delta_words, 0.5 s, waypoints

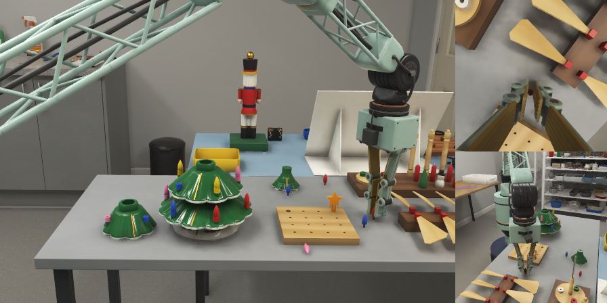R 381 477 1064, 0 100 0, 46 0 -89, 11. Base. Camera 513, 0 30 95, 100 -1 0

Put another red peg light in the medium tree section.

R left 8 up 23 tipaway 0 close 11 B500500500
